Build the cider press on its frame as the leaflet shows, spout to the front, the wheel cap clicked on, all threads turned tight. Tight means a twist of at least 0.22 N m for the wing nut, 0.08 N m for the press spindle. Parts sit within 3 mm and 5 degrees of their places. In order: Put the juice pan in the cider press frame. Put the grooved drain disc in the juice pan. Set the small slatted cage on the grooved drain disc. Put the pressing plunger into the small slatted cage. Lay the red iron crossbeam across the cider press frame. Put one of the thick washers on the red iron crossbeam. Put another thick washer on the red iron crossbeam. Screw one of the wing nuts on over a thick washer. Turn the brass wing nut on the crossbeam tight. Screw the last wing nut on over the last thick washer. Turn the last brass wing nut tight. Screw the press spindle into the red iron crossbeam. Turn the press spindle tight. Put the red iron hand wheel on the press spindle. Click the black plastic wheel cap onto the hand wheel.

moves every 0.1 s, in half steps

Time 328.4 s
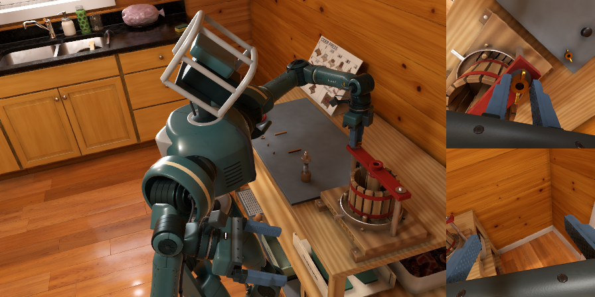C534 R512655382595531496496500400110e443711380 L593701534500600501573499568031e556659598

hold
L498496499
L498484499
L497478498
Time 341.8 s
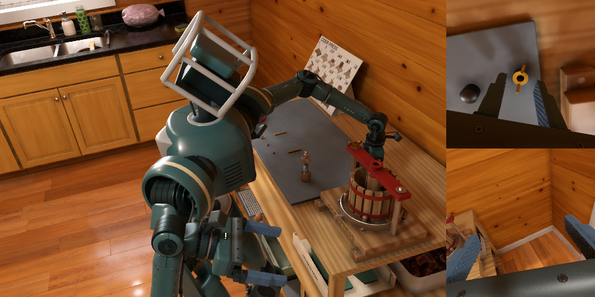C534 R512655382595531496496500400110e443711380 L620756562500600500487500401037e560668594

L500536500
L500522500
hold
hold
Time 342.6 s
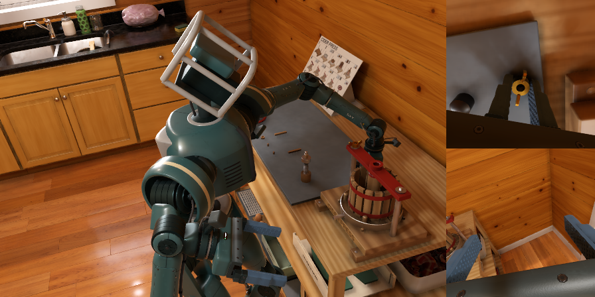C534 R512655382595531496496500400110e443711380 L620762562500600500487500401021e561670593

hold
hold
L499478497
L501454491
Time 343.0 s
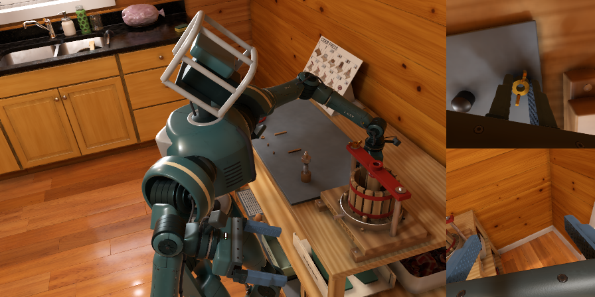C534 R512655382595531496496500400110e443711380 L620759562501600500487500401021e561670593

L504432473500498500500
L503418456
L505412443
L505412436499498502500
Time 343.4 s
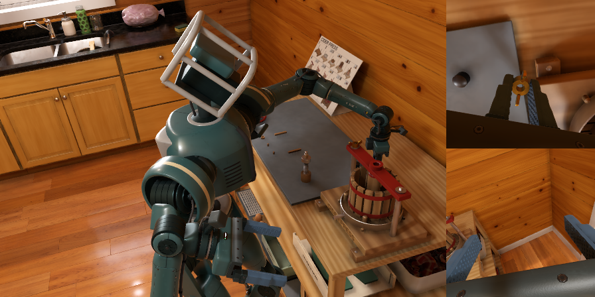C534 R512655382595531496496500400110e443711380 L621742552501600500488500401021e561666594

L504416430
L504418427e525478474
L500422422500498500500
L498426421
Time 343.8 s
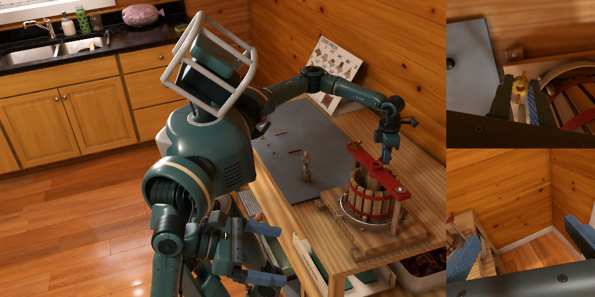C534 R512655382595531496496500400110e443711380 L622724536501600500490500401021e565662588

L493430418500498500500
L491432414500498500500
L488436412500498500500
L485440409499498502500
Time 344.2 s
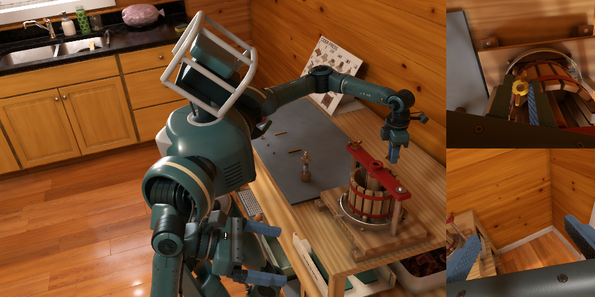C534 R512655382595531496496500400110e443711380 L620712520501600500491500400021e572658579

L481446407499496502500
L478450405
L475458403500498500500e525474432
L474464404
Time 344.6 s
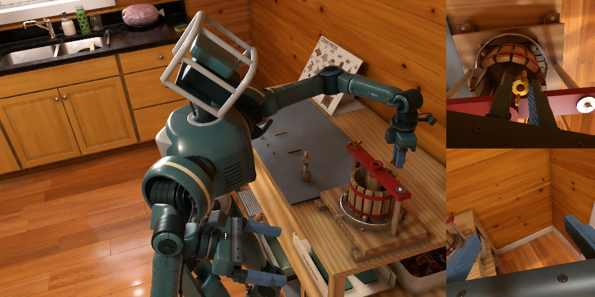C534 R512655382595531496495500400110e443711380 L615700498500600500493500400021e578654566

L475474413
L477484421498498499500
L479494428
L483500433
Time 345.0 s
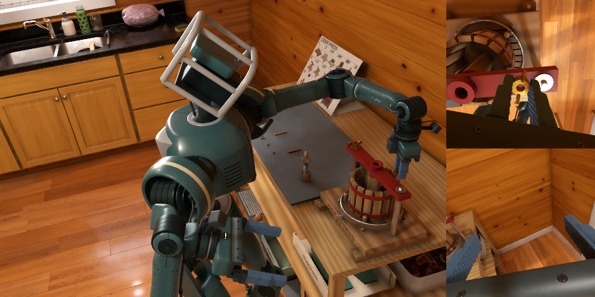C534 R512655382595531496496500400110e443711380 L610697481501600500494500400021e581651552

L488502443
L491504457
L494502477
hold
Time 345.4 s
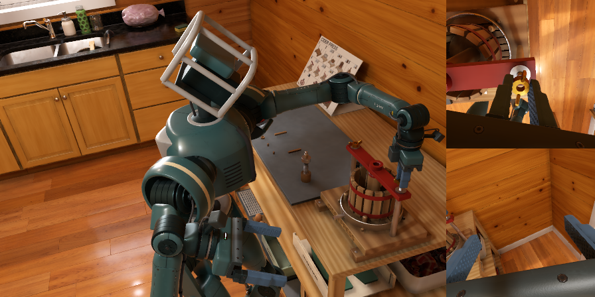C534 R512655382595531496496500400110e443711380 L608698473501600500494500400021e582651544

hold
hold
L502512501501500498500
L503522502
L502524501
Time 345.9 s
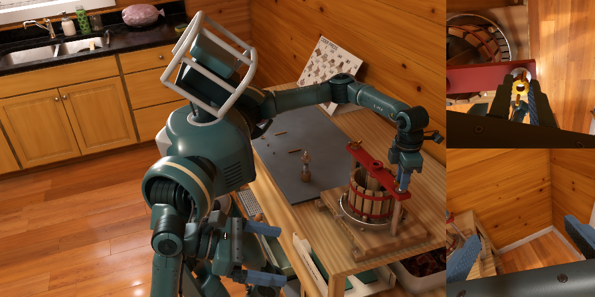C534 R512655382595531496496500400110e443711380 L609700473502600500494500400021e582652544

L500518500500504500500
L500510500501528498500
L500506500502558501500
L500506500502590501500
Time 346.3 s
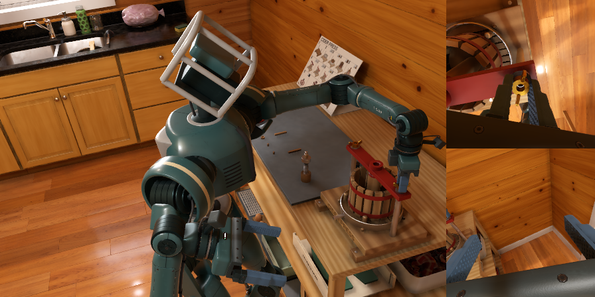C534 R512655382595531496496500400110e443711380 L609702473502600500474500403021e582653545

L500506500502612501500
L499506502500622500500
L499506502500622500500
L501506503502624501500
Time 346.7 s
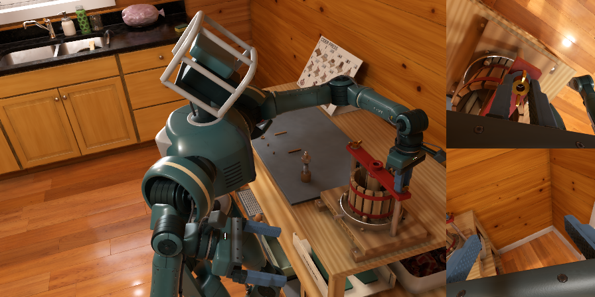C534 R512655382595531496496500400110e443711380 L609702473501600499411500454021e582654545

L501506503502624501500e500500500
L501506503500622500500
L501506503500622500500
L501504503502622501500
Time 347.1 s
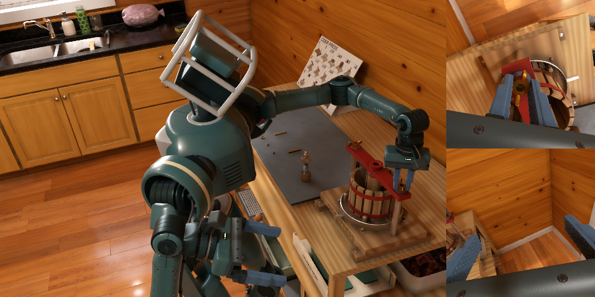C534 R512655382595531496496500400110e443711380 L609702473500600498408500540021e582654545

L501504503503624499500
L501504503500622500500
L501504503502622501500
L502504501502622501500
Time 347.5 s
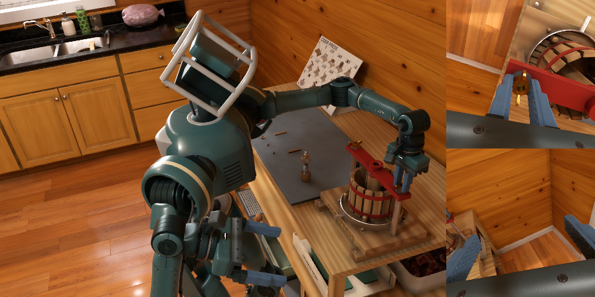C534 R512655382595531496496500400110e443711380 L609702473499600500473500596021e582655544

L502504501500622500500
L502504501500624500500
L502504501500620500500e501494496
L502504501500602500500
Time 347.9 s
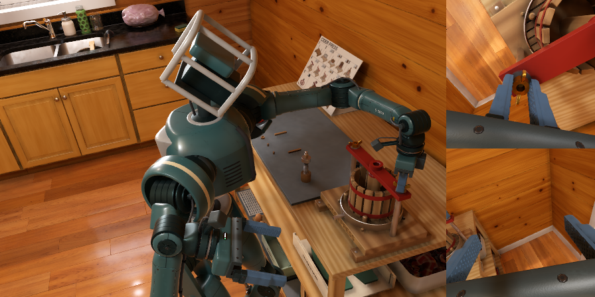C534 R512655382595531496496500400110e443711380 L609702473499600501557500582021e582655543

L502504501500582500500
L502498501500546500500
L502494501500518500500
hold
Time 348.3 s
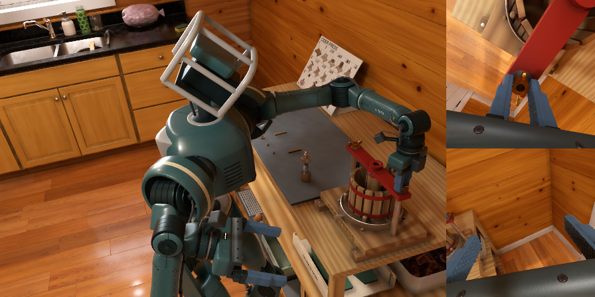C534 R512655382595531496496500400110e443711380 L609702474499600501583500555021e582655543

hold
L502494501501500498510
hold
hold
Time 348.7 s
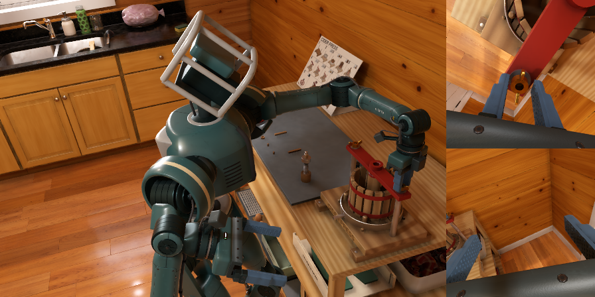C534 R512655382595531496496500400110e443711380 L609701474500600502583499555031e582654543

hold
L498498499
L498488499
L498478499
L497476498498498499500
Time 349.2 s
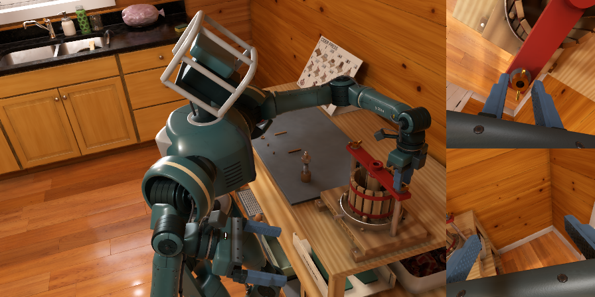C534 R512655382595531496496500400110e443711380 L609699474500600502583499555031e582653543

L493480495498498499469
L486490493
L482496488
L480502486
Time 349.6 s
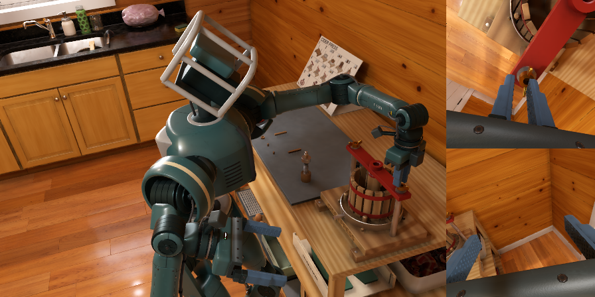C534 R512655382595531496496500400110e443711380 L606696472500600501583499556013e582652543

L481506489
L485514497
L490518508499498502500
L494516523500484500500
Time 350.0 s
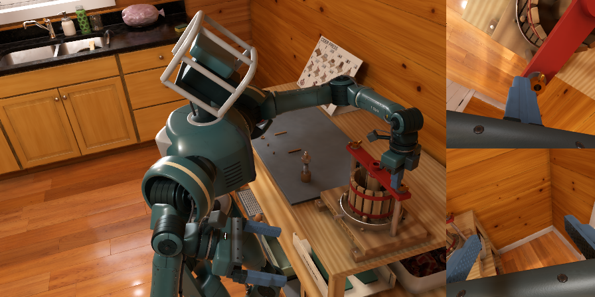C534 R512655382595531496496500400110e443711380 L603699471500600501583499556000e582653543

L499508533500470500500
L513502538500458500500
L528500536500450500500
L543500525500446500500
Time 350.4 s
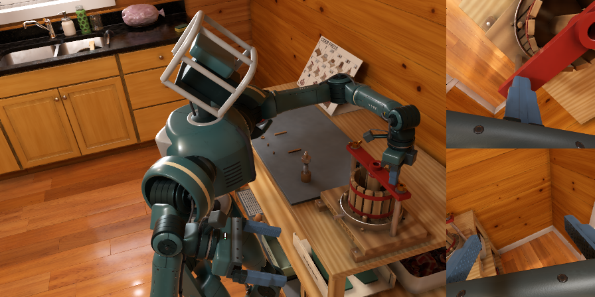C534 R512655381595531496496500400110e443711380 L605700478500600501564499577000e582654549

L553500507500444500500
L547500481500446500500
L535500463501446498500
L514500451499446497500
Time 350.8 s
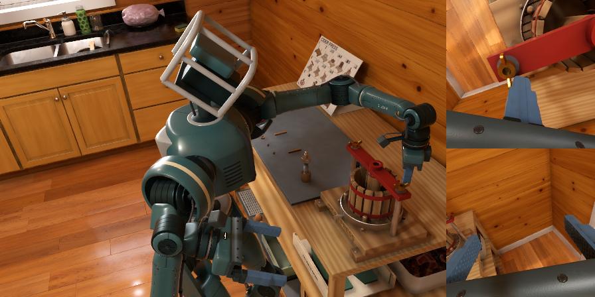C534 R512655382595531496496500400110e443711380 L614700476500600501528499596000e582654543

L492500448498446499500
L471500458498448499500
L456502472500448500500
L446502497500448500500
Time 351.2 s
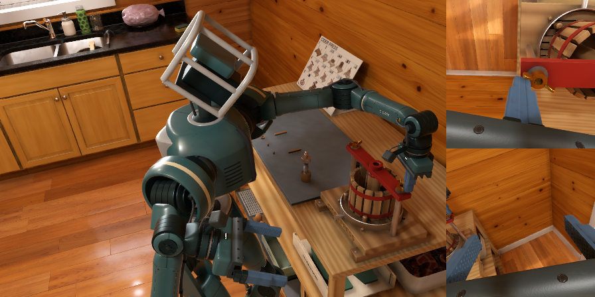C534 R512655381595531496496500400110e443711380 L610700468500600501489499599000e582654538

L450500519500446500500
L466500539500446500500
L486500551500446500500e497498554
L509500550499446502500e497496544
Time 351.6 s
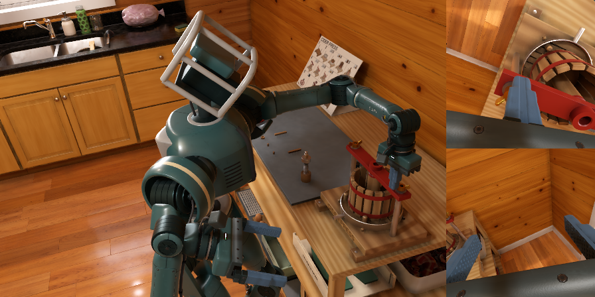C534 R512655381595531496496500400110e443711380 L603700474501600500452500588000e582654547

L529500542499446502500e497496529
L545502523502446501500
L553500505502444501500
L545500477500446500500
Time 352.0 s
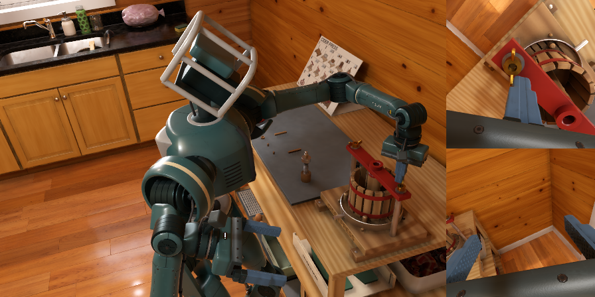C534 R512655382595531496496500400110e443711380 L610700479500600500422499562000e582653549

L533500462501446498500
L511502452501448498500
L491502450500448500500
L470500460498446499500
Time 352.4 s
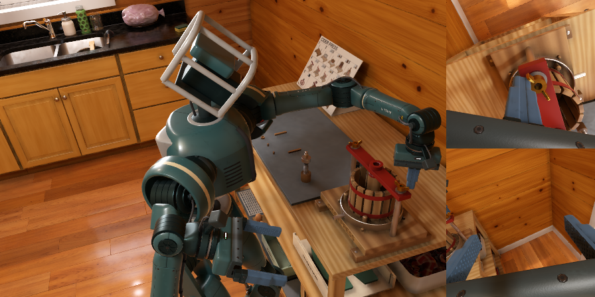C534 R512655382595531496496500400110e443711380 L614701471500600501404500527000e582653538

L454500475498446499500
L448500501500448500500
L451500522500446500500
L467500541500446500500
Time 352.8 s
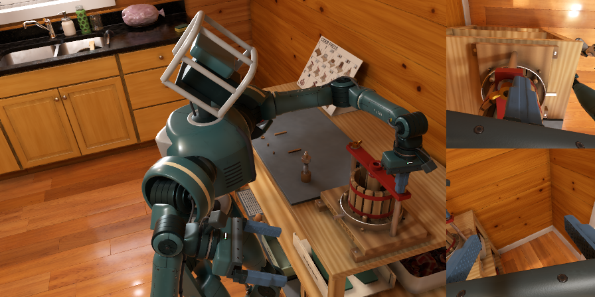C534 R512655381595531496496500400110e443711380 L604701469501600500401501488000e582653542

L489500551500446500500
L512500550502446501500
L532500542501446503500
L547500520499446502500
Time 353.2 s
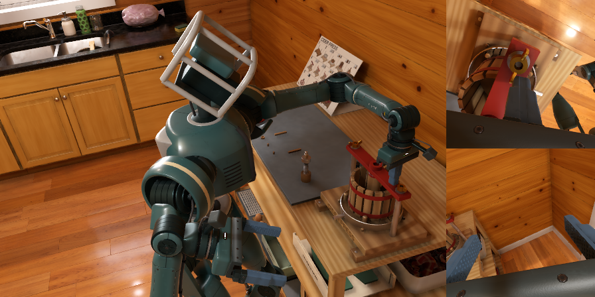C534 R512655382595531496496500400110e443711380 L605700479500600501413500451000e582653550

L552502502500446500500
L543502476500446500500
L531502458501446498500
L509500448501446498500
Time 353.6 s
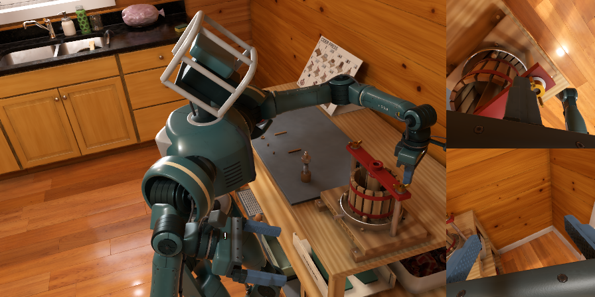C534 R512655382595531496496500400110e443711380 L615701475500600501439500421000e582653543

L486500449501448498500
L467500463499446497500
L453500480498446499500
L449500504500446500500e499492526
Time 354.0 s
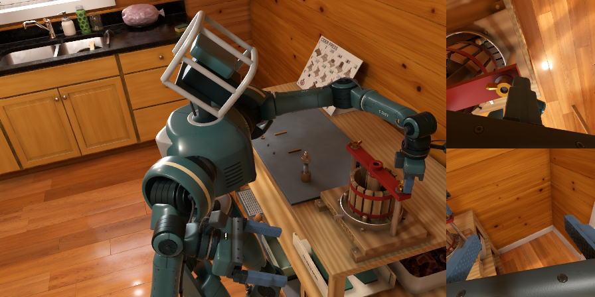C534 R512655381595531496496500400110e443711380 L609701468500600501474501403000e582653538

L456500525500448500500
L472500541500448500500
L491500552500450500500
L514500551501468503500
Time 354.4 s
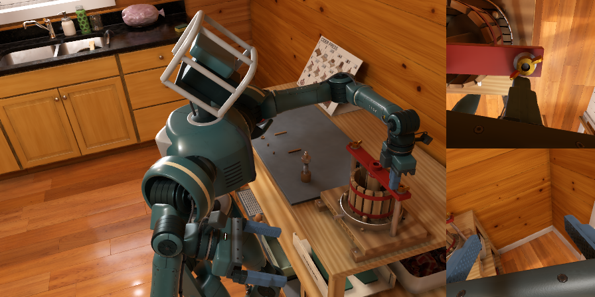C534 R512655381595531496496500400110e443711380 L603701475501600500512500401000e582652547

L533500540
L541500521
L535500505
L522500500
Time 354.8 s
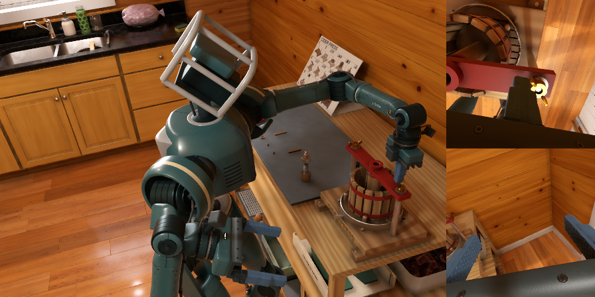C534 R512655382595531496496500400110e443711380 L610701480499600501517501401000e582652550

hold
hold
hold
hold
L497488501
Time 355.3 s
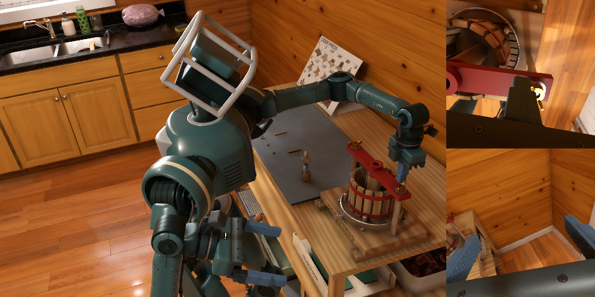C534 R512655382595531496496500400110e443711380 L611701480500600501516501401000e582652549

L494478498
L493478485
L493488475500500500535
L493496471
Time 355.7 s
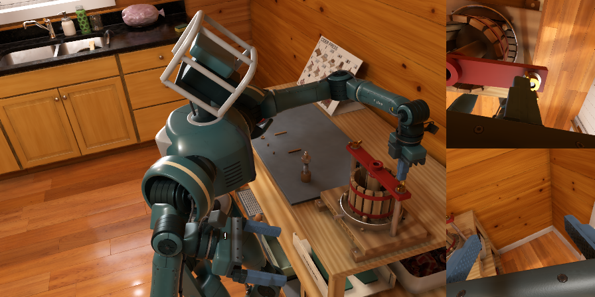C534 R512655382595531496496500400110e443711380 L610697477500600501517501401000e582651547

L494500474
L495504482
L499508494
L500516500
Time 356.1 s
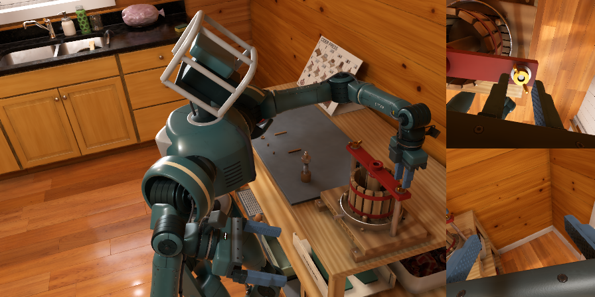C534 R512655382595531496496500400110e443711380 L609698474500600501517501401035e582651544

L500524500
L500526500
L502520501
L502510501
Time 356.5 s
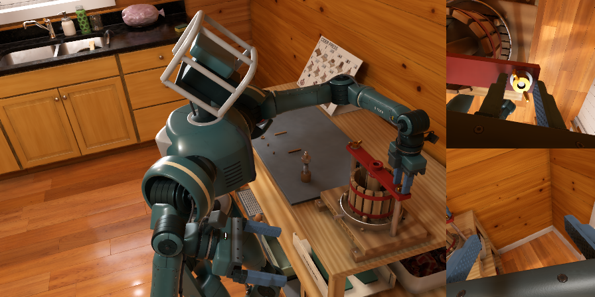C534 R512655382595531496496500400110e443711380 L609702474500600501516501401035e582653544

L500504500
hold
L500500500500500500465
L500500500
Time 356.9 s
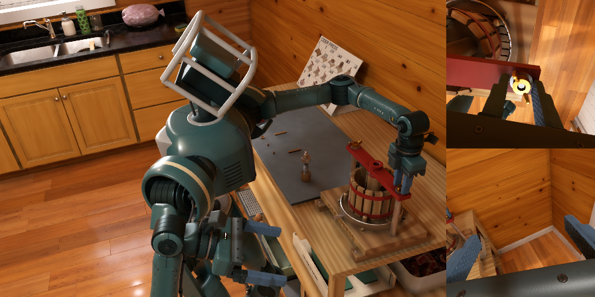C534 R512655382595531496496500400110e443711380 L609703474500600501516501401026e582653544

hold
hold
hold
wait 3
L499500502500528500500
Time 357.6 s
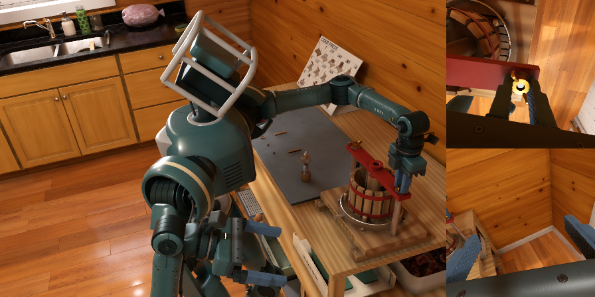C534 R512655382595531496496500400110e443711380 L609703473500600500515500401021e582653544

L499500502500558500500
L499500502500584500500
L499500502500598500500
L499500502500604500500
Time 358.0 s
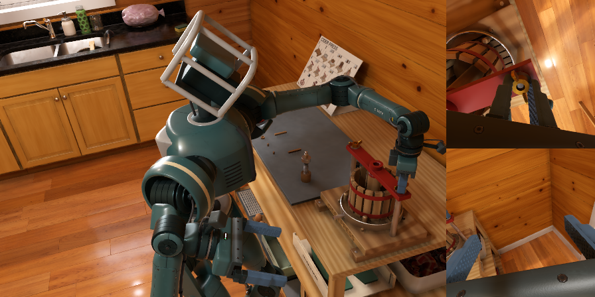C534 R512655382595531496496500400110e443711380 L609703473500600500463500407021e582654544

L501500503500604500500
L501500503500592500500
L501500503502576501500
L501500503502544501500
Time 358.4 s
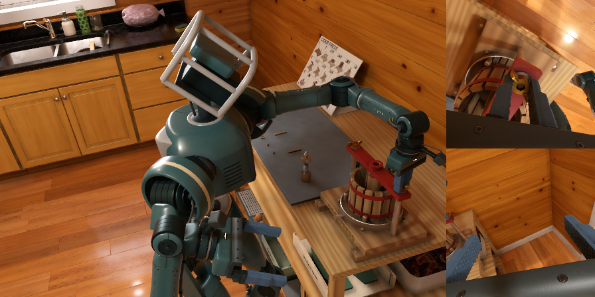C534 R512655381595531496496500400110e443711380 L609703473500600500412500452021e582654544

L501500503500518500500
hold
hold
L501500503500504500511
hold
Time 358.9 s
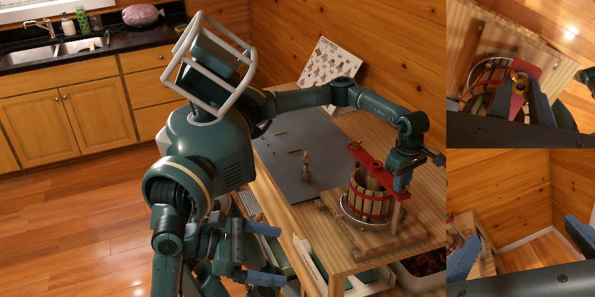C534 R512655381595531496496500400110e443711380 L609703474500600500411500454022e582655544

hold
hold
hold
hold
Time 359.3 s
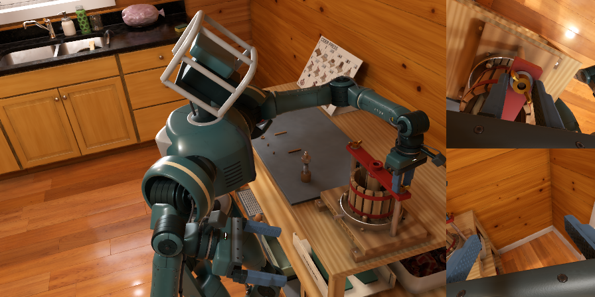C534 R512655382595531496496500400110e443711380 L609703474500600500411500455032e582655544

L500482500
L497464501
L487458508e497472508
L472464520e496476524
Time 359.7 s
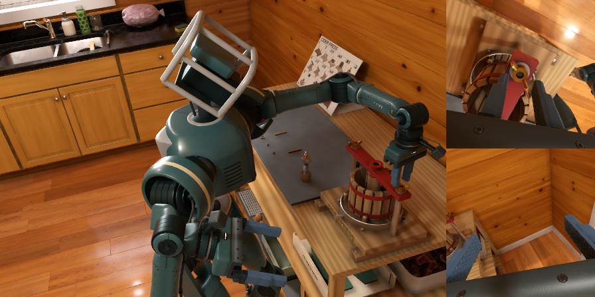C534 R512655382595531496496500400110e443711380 L607697475500600500411500455032e582651545

L450472534
L429478543
L419482551
L419484551
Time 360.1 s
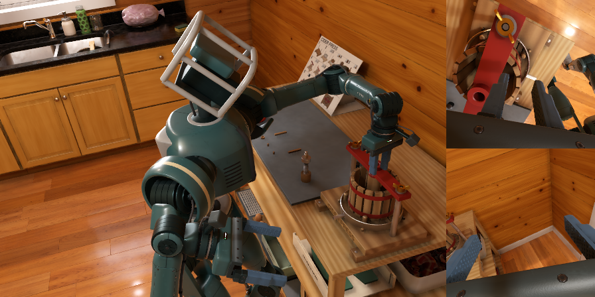C534 R512655382595531496496500400110e443711380 L592692484500600500411500455032e580649556

L429490543
L442494535
L456498528
L465498522
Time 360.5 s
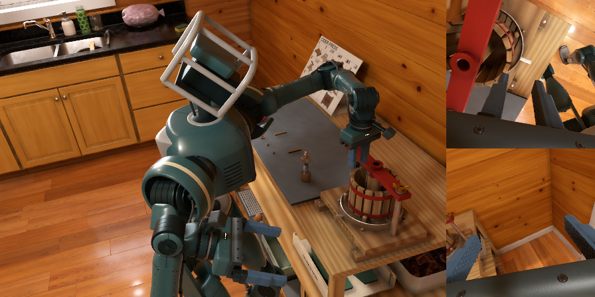C534 R512655382595531496496500400110e443711380 L581690491500600500411500455032e577649565

L480500511
hold
hold
hold
B499500501
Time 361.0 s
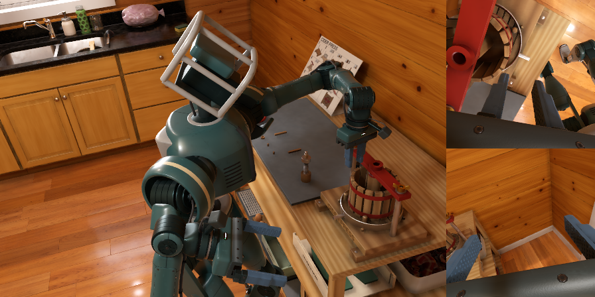C534 R512655382595531496496500400110e443711380 L579690492500600500411500455032e577650567

B499500508
B500500522
B500500538
B500500552
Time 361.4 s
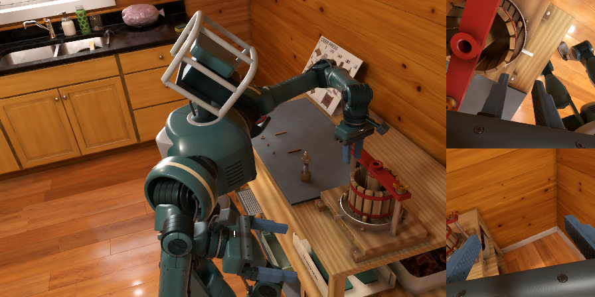C534 R519655384595531501501500400110e449711378 L579690499500600500413500450032e572650573

B500500563
B500500570
B500501573
B500501571
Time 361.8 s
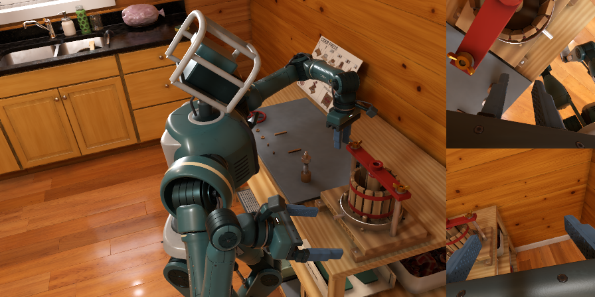C534 R539655397593531520521500402110e473711377 L576690521500600500425500434032e555650592

L499500502 B500500566
B499500558
B499500546
B500500531
